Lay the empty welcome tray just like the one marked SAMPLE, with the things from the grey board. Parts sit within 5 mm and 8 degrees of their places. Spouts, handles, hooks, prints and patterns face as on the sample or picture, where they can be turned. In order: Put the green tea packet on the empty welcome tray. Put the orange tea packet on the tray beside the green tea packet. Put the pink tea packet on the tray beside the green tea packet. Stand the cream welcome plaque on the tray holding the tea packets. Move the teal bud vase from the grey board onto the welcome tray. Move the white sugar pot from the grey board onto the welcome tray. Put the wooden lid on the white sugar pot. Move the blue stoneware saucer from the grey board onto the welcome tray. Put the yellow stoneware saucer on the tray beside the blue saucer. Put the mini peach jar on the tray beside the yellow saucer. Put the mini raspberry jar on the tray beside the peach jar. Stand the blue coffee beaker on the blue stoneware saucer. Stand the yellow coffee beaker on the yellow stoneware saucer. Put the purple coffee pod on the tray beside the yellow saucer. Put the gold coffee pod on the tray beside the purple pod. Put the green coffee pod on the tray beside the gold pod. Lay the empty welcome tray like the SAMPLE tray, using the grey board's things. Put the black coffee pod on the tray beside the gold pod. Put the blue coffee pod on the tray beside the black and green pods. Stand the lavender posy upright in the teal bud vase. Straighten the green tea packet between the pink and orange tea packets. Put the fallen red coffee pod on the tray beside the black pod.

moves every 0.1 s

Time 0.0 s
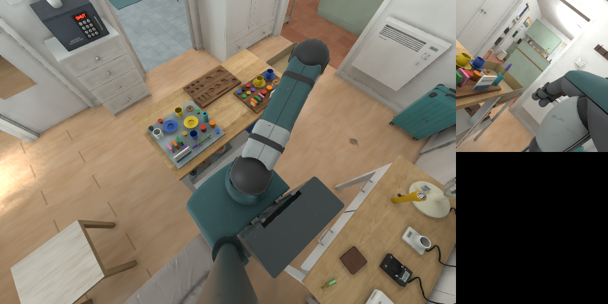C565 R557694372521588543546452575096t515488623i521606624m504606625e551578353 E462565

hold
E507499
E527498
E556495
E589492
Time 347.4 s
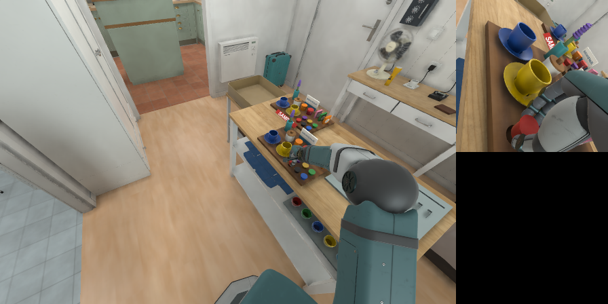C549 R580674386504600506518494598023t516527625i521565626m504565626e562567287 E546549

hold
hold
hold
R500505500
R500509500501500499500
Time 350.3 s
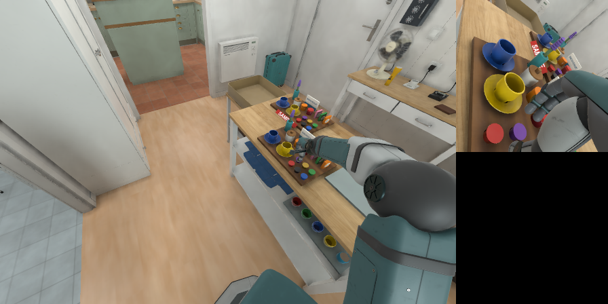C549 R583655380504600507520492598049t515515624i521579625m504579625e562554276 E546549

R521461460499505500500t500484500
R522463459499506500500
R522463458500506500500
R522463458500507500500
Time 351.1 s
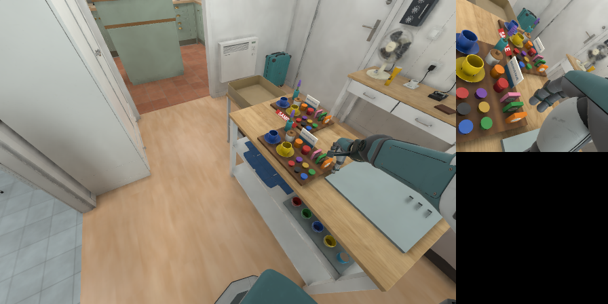C549 R598626349505600506535492593080t515499624i521594625m504594625e558536244 E546549

R507492490
hold
hold
R501500500
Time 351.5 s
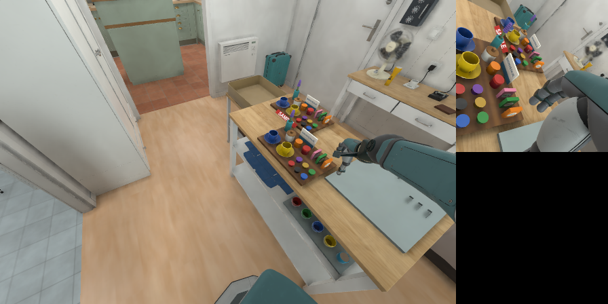C549 R600624346505600506537493593080t515499624i521594625m504594625e558535242 E546549

hold
hold
hold
hold
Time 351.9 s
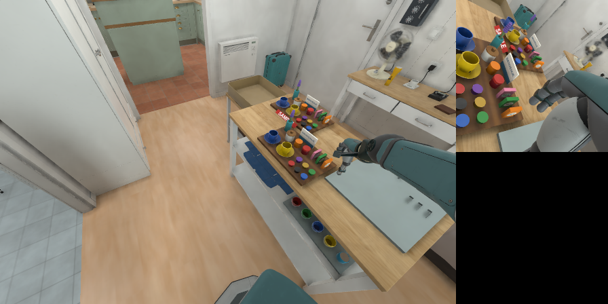C549 R600624346505600505537493593080t515499624i521594625m504594625e558535242 E546549

hold
hold
hold
hold
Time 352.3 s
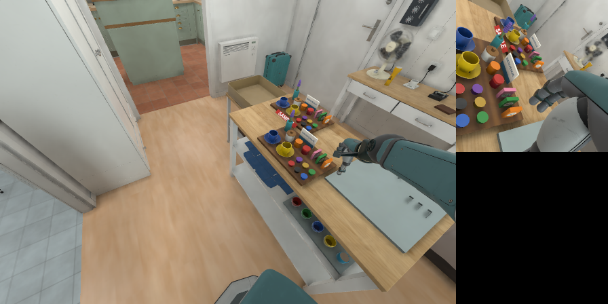C549 R600624346505600505537493593080t515499624i521594625m504594625e558535242 E546549

done
